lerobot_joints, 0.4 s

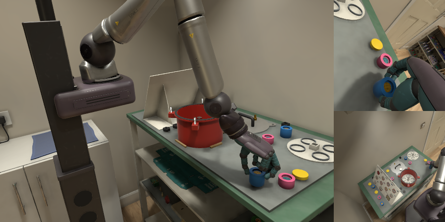R joints 58 61 -1 101 -8 -20 2, 355 -436 56, -2 -2 -100, 62 -79 0, 37, tips 15 20 124, 24 72 125, 7 73 125, -10 41 57, -21 41 52. Torso joints 874. Base. Camera -138 -818 471, 45 83 -33, 86 -50 -8
{"j1.pos": 57.7, "j2.pos": 61.1, "j3.pos": -0.5, "j4.pos": 101.4, "j5.pos": -7.8, "j6.pos": -19.9, "j7.pos": 1.5, "grip.pos": 39, "thumb_x.pos": 15.4, "thumb_y.pos": 19.7, "thumb_z.pos": 124.2, "index_x.pos": 23.9, "index_y.pos": 71.8, "index_z.pos": 125.1, "middle_x.pos": 6.5, "middle_y.pos": 72.5, "middle_z.pos": 125.1, "ring_x.pos": -10.0, "ring_y.pos": 40.6, "ring_z.pos": 57.2, "little_x.pos": -21.4, "little_y.pos": 40.7, "little_z.pos": 51.6, "t1.pos": 873.6, "forward.pos": 0.0, "left.pos": 0.0, "turn_left.pos": 0.0}

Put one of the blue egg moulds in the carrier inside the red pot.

{"j1.pos": 31.1, "j2.pos": 49.9, "j3.pos": -16.9, "j4.pos": 113.2, "j5.pos": 23.2, "j6.pos": -15.2, "j7.pos": 5.2, "grip.pos": 24, "thumb_x.pos": 16.2, "thumb_y.pos": 30.5, "thumb_z.pos": 122.5, "index_x.pos": 23.5, "index_y.pos": 65.6, "index_z.pos": 124.0, "middle_x.pos": 6.4, "middle_y.pos": 67.1, "middle_z.pos": 123.3, "ring_x.pos": -10.4, "ring_y.pos": 40.9, "ring_z.pos": 57.1, "little_x.pos": -21.1, "little_y.pos": 40.8, "little_z.pos": 51.0, "t1.pos": 873.5, "forward.pos": -0.1, "left.pos": -0.2, "turn_left.pos": 0.0}
